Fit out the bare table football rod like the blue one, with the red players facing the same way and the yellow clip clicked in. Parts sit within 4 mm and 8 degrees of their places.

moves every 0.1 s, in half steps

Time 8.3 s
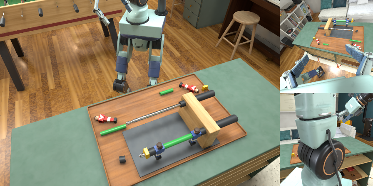C549 R475607457557568454437501422138e494528545

hold
B501499501
B502497503
B503494506
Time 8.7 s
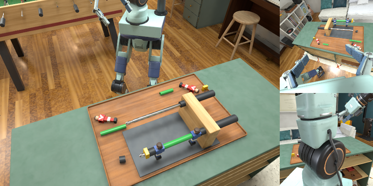C549 R474607457558568454437501422138e493528545

B505490508
B508487511
B510484514
B511481517
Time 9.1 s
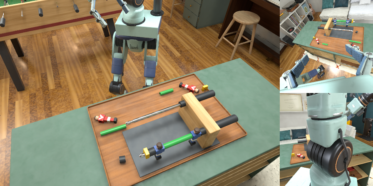C549 R472607454559568456440501420138e487528543

B513478519
B515476521
B516474524
B517471526
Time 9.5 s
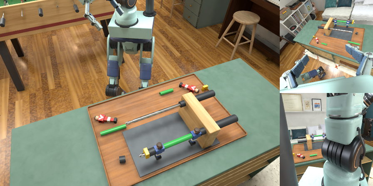C549 R466608448562568461446501416138e476528539

B518470527
B520468529
B521466530
B522464532
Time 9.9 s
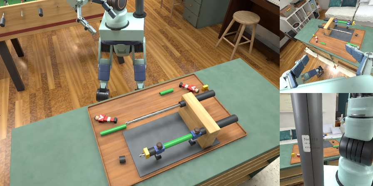C549 R459607441565568467454501411138e462528532

B522464533
B523463533
B523462534
B523462534
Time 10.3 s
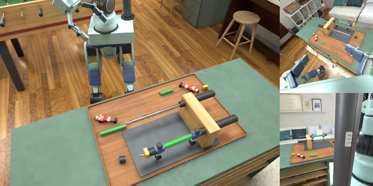C549 R452608431569568474464501407138e445528522

B523463534
B524462534
B524462533
B522464532
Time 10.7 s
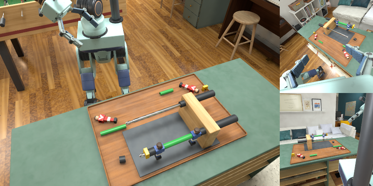C549 R447608422571568480472501404138e430528511

B522465532
B521466531
B520467530
B519469528
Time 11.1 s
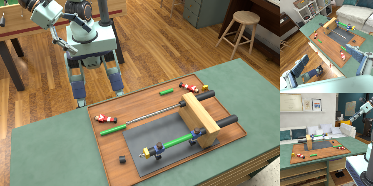C549 R443608412572568487482501402138e418528499

B518471526
B516473524
B515475522
B513478520
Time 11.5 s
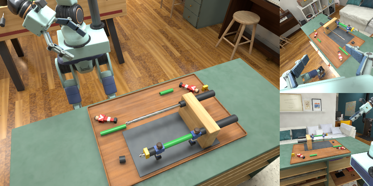C549 R440607403573568493490501401138e408528488

B511481517
B510483515
B508486512
B506490509
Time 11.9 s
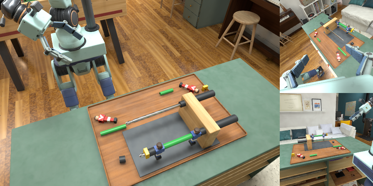C549 R438608399573568496494501400138e403528482

B504493506
B503496504
hold
hold
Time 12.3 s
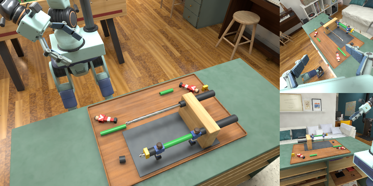C549 R438608397573568497495501400138e402528480

hold
hold
hold
R513508506503500501460
R528518510504500500460
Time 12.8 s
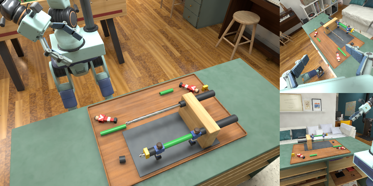C549 R439608398573568497495501400137e402528480

R547528516507502501460
R562536520510502503460
R575544526510502504460
R581550530513504506460
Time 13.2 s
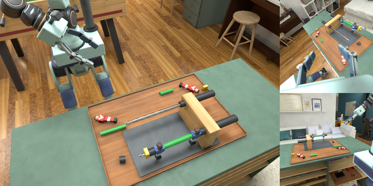C549 R453616402572570501494508401088e402528479

R586552532513506506462
R586552532510506504500
R585552530509506505500
R586552532509508505500
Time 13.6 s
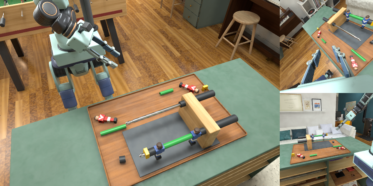C549 R472628409569572505490517402050e404528475

R586552532507508506500
R586552532505510507500
R586550532503510507500
R586552532502512506500
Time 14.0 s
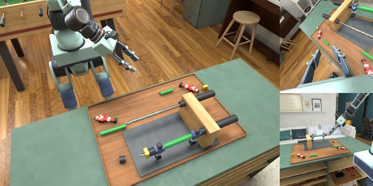C549 R489638415566575504483521404050e407529467

R586552532500512504500
R584550533496512506500
R586550532494514507500e540518445
R585548530493514505500e542524432
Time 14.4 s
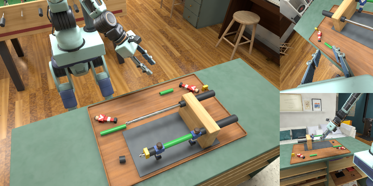C549 R511651423562578497472518406050e416532456

R572546529493512505500e535534415
R564538526493510503500
R564530520492510501500
R575536521490512502500
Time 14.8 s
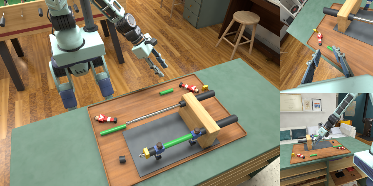C549 R526660429559580488464513408050e424541436

R584552531486512503500
R583560529486512503500
R578562523487512501500
R564560515489510500500
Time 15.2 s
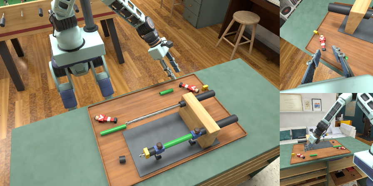C549 R544672435555580475455503411050e446556429

R551554508491506499500
R532542498496504500500
R518528497
R507514497
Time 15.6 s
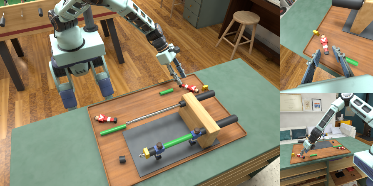C549 R552682436554579470451500413050e457566429

R504508499
hold
hold
hold
hold
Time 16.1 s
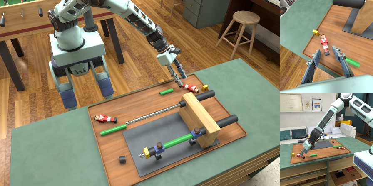C549 R552683435554579470451500413050e457567428

hold
R509508496499500498500
R519516494
R525524492499502498500
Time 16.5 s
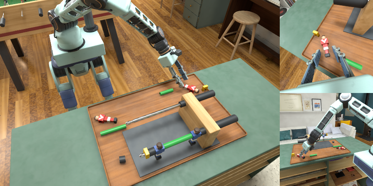C549 R555685434555578470451500413050e459569428

R525526492
R520524490
R514520492
R511516496
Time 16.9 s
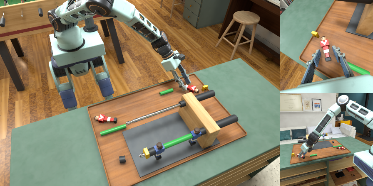C549 R558690433555578469451500413050e463575427

R507510497500500500466
R504504499
R502502499
hold
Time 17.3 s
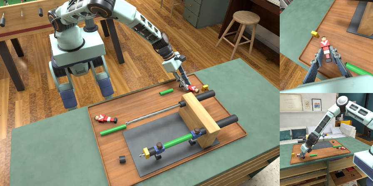C549 R560691432555578469451500413024e464577427

hold
hold
hold
hold
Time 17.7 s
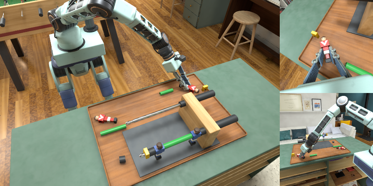C549 R560691432555578469451500413023e464577427

R497488499502500499490
R494474500
R477460501510502503500
R458454497517504506500
